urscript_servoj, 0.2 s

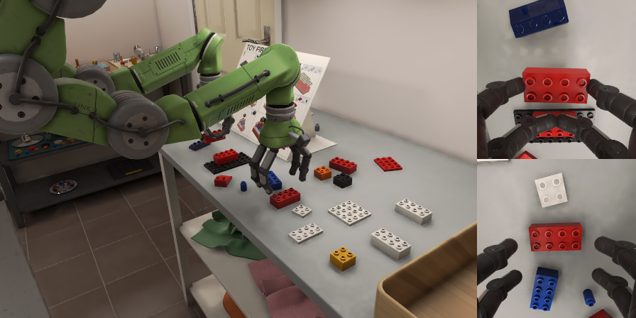R joints 12 -34 82 56 133 131 -45, 433 -272 55, 0 0 -100, -97 24 0, 76, tips 18 -46 146, 18 46 146, -18 46 146, -18 -46 146. L joints -21 -2 56 53 127 138 -48, 505 36 64, -1 0 -100, 96 -29 -1, 57, tips 19 36 147, 18 -37 147, -18 -6 139, -18 7 139. Torso joints 708. Base. Camera -128 -745 469, 61 66 -44, 71 -70 -7
servoj([0.2114, -0.6017, 1.4301, 0.9859, 2.3195, 2.2795, -0.7933]) # right
rq_move(102) # right
set_thumb([0.018, -0.046, 0.146]) # right
set_index([0.018, 0.046, 0.146]) # right
set_middle([-0.018, 0.046, 0.146]) # right
set_ring([-0.018, -0.046, 0.146]) # right
servoj([-0.3654, -0.0306, 0.9837, 0.9243, 2.2230, 2.4080, -0.8423]) # left
rq_move(140) # left
set_thumb([0.019, 0.036, 0.147]) # left
set_index([0.018, -0.037, 0.147]) # left
set_middle([-0.018, -0.006, 0.139]) # left
set_ring([-0.018, 0.007, 0.139]) # left
set_torso([0.708])
set_base([0.000, 0.000, 0.0000])

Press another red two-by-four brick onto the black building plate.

servoj([0.2122, -0.6021, 1.4301, 0.9865, 2.3205, 2.2794, -0.7936]) # right
rq_move(101) # right
servoj([-0.4762, 0.0109, 0.9346, 0.9372, 2.2295, 2.4057, -0.7022]) # left
rq_move(170) # left
set_thumb([0.019, 0.009, 0.140]) # left
set_index([0.018, 0.001, 0.135]) # left
set_middle([-0.018, -0.001, 0.137]) # left
set_ring([-0.018, 0.002, 0.138]) # left
set_base([0.000, 0.000, 0.0001])
